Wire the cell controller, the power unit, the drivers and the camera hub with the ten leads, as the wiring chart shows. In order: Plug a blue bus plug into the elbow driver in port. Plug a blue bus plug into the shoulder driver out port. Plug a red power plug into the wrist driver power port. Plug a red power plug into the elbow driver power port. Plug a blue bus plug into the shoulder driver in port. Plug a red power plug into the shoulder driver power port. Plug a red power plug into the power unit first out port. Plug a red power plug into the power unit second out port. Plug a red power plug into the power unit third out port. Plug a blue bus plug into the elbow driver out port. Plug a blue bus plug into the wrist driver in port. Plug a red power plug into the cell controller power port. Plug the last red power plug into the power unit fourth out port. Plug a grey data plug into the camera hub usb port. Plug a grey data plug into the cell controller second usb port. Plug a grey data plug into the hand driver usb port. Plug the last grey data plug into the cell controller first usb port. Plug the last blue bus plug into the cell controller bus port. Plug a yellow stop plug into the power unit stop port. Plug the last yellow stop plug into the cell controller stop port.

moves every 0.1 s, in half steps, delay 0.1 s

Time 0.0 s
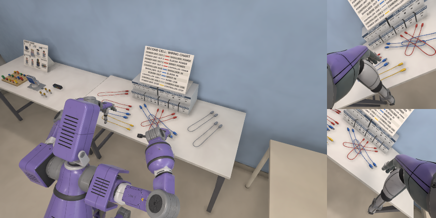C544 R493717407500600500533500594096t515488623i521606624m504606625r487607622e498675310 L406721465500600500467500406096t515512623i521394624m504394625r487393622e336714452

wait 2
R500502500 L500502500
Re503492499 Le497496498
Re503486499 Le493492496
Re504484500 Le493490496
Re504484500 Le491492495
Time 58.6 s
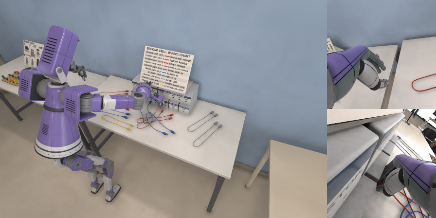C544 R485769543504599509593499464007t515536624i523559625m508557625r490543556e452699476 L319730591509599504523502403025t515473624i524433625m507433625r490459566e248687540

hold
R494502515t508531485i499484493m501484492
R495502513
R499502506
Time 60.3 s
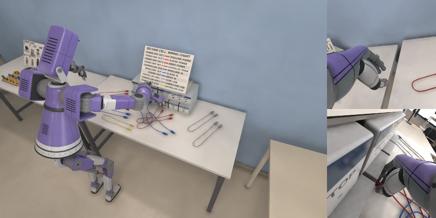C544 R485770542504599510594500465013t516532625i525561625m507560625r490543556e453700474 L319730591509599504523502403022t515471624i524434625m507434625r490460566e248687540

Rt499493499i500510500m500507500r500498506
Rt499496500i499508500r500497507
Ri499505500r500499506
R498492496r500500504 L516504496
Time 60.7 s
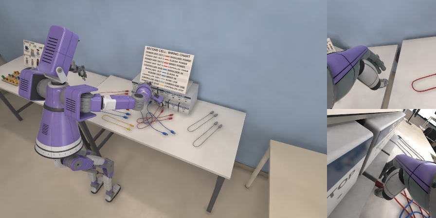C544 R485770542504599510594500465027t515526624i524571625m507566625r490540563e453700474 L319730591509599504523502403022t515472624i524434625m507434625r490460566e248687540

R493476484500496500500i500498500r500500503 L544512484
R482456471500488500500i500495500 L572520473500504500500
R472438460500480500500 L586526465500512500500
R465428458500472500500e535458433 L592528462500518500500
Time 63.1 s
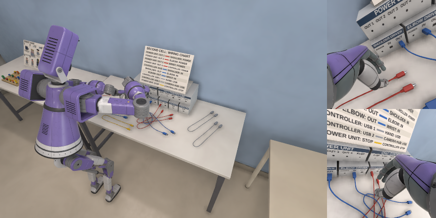C544 R458731525498600510590498544025t515526625i524567625m507567625r490540566e465680439 L408764552511599498463502407022t515472624i524434625m507434625r490460566e319716545

L512508496
L536520487
L546538481
L538556483
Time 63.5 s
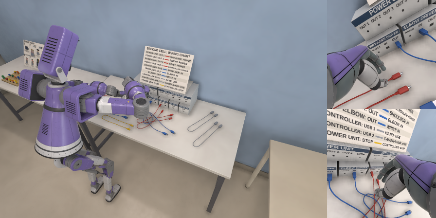C544 R458731525498600510590497544025t515526625i524567625m507567625r490540566e465680439 L414769550511599498463502407022t515472624i524434625m507434625r490460566e325718542

L522552490
L508526498
hold
hold
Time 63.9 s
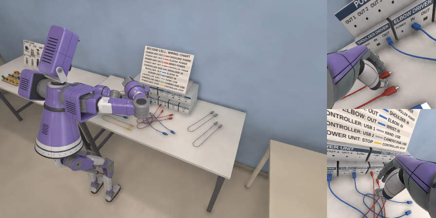C544 R458731525498600510590497544025t515526625i524567625m507567625r490540566e465680439 L417776549511599498463502407022t515472624i524434625m507434625r490460566e328720539

L498500499
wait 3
Lt500498500i500503500m500503500
L500502500t500496500i500505500m500505500
Lt500496500
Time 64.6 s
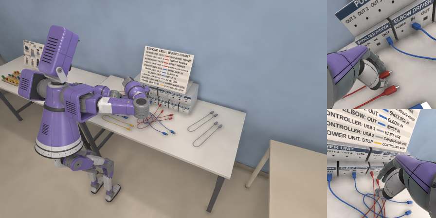C544 R458731525498600510590497544025t515526625i524567625m507567625r490540566e465680439 L417776549511599498463502407020t515471624i524436625m507435625r490460566e328721539

Lt500496500i500505500m500505500
Lt500496500i500505500m500505500
Li500505500
Lt500499500i500501500m499500500
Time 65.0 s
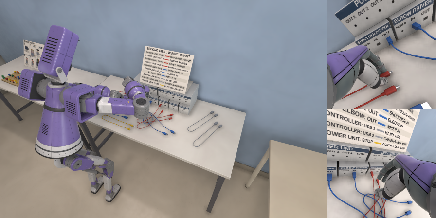C544 R458731525498600510590497544025t515526625i524567625m507567625r490540566e465680439 L417776549511599498463502407011t515467624i524441626m507441625r490460566e328721539

Lt501491497i499503498m499503498r500500499
Lt502483494i498507497m499506497r500500497
Lt502479492i498510496m500509496
Lm500509496r500500497
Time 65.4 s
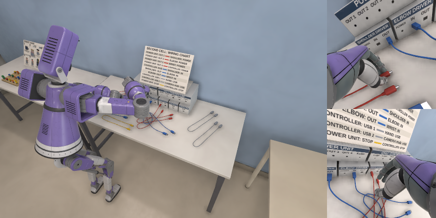C544 R458731525498600510590498544025t515526625i524567625m507567625r490540566e465680439 L417776549511599498463502407008t516465624i524441625m506442625r490460564e328721539

Li498511496m500510496r500500497
hold
Lr500500497
hold
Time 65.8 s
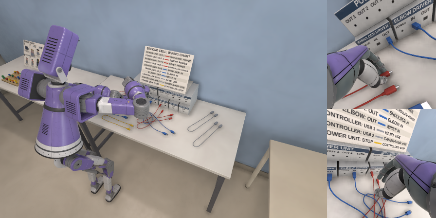C544 R458731525498600510590497544025t515526625i524567625m507567625r490540566e465680439 L417776549511599498463502407008t515465624i524442625m507442625r490460560e328721539

Lr500499497
hold
L502500501
L500492500500498500500r500499498
L499478502500496500500e502488508
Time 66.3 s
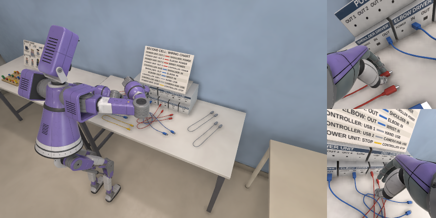C544 R458731525498600510590497544025t515526625i524567625m507567625r490540566e465680439 L417776549511599498464502407008t515465624i523442625m507442625r490459557e328721539

L497452501500490500500e506482513
L497432501500484500500e512480512
L500430500500478500500e521482503
L504440498500474500500e530484497
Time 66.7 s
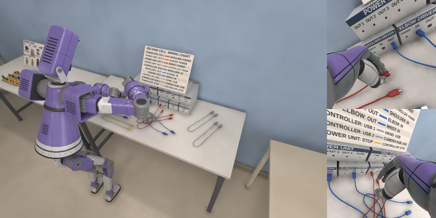C544 R458731525498600510590498544025t515526625i524567625m507567625r490540566e465680439 L416765549511599499472502404008t515465624i523442625m507442625r490458556e330717541

L504466498502476501500
L503488499502482501500
hold
hold
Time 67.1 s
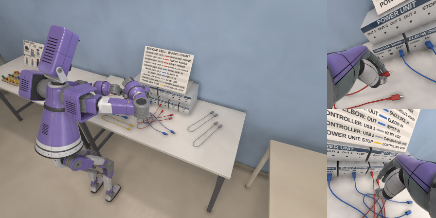C544 R458731525498600510590498544025t515526625i524567625m507567625r490540566e465680439 L417758549511599501487503401008t515465624i523442625m507442625r490458556e334716539

hold
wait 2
B500498499
B500495497
B500491496
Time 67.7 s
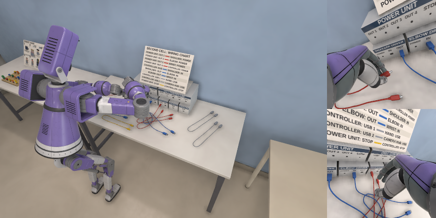C544 R458731524498600510590497544025t515526625i524567625m507567625r490540566e466680438 L418758549511599501487503401008t515465624i523442625m507442625r490458556e335716539

B501488495
B501485494
B501482492
B501480491
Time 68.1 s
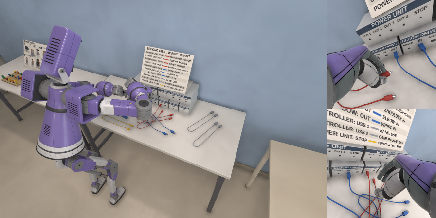C544 R465731520498600510591497542025t515526625i524567625m507567625r490540566e471680433 L424759545511599501485503401008t515465624i523442625m507442625r490458556e343716536

L501500498 B501478490
B500475489
B500473488
B501471487
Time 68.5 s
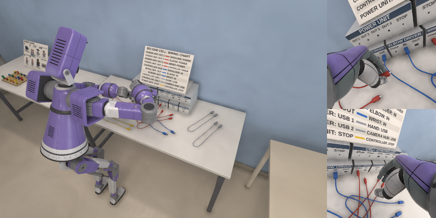C544 R476731512499600510592497539025t515526625i524567625m507567625r490540566e480680425 L436759538511599501482503402008t515465624i523442625m507442625r490458556e355716532

B501469486
B501466485
B501465485
B502463484
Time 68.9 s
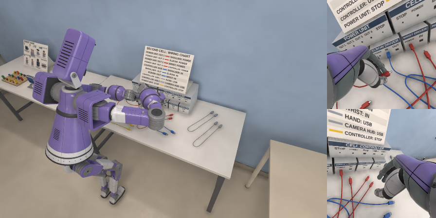C544 R491731501499600510593497535025t515526625i524567625m507567625r490540566e492680413 L452759528511599500478503403008t515465624i523442625m507442625r490458556e371716525

B501463484
B501461482
B501461482
B501460482
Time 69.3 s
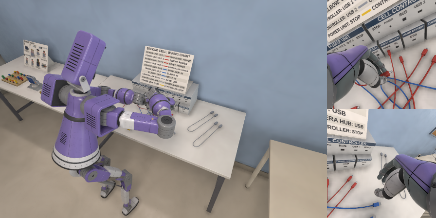C544 R508731486499600510595497531025t515526625i524567625m507567625r490540566e505680398 L471759516511599500473503404008t515465624i523442625m507442625r490458556e390716517

B501460483
B501459482
B501460482
B501460482
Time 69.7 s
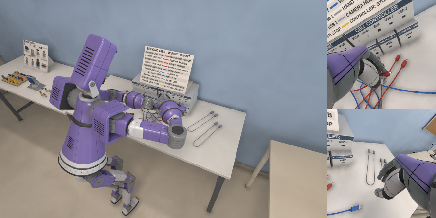C544 R525731470500600510597498526025t515526625i524567625m507567625r490540566e517680382 L490759501511599499468503405008t515465624i523442625m507442625r490458556e409716507

B502460483
B502462483
B501463484
B501463484
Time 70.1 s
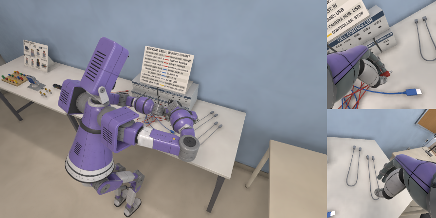C544 R541731453500600510598498521025t515526625i524567625m507567625r490540566e529680366 L508759487511599498463503407008t515465624i523442625m507442625r490458556e427716496

Lt500481493i499510497m499510495r500499500 B501465485
B501467485
B501469486
B501471487
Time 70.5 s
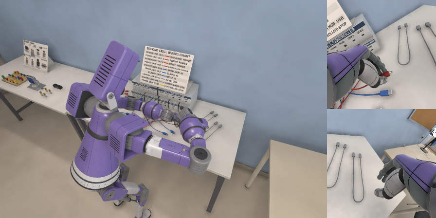C544 R555731438501600510599498516025t515526625i524567625m507567625r490540566e538680352 L523759473511599498459503409008t515465624i525443625m507442625r490457556e442716486

B501472488
B501475489
B501478490
Lt502480493i497508497 B500480491
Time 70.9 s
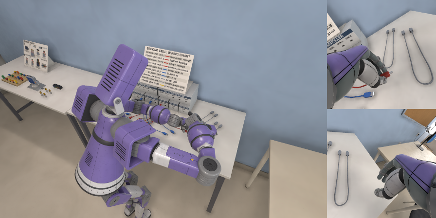C544 R564731426501600510599498513025t515526625i524567625m507567625r490540566e544680341 L534759462511599498456503410007t514465624i525443625m507442625r490457556e453716478

B500483492
B500485493
B501489495
B501491496
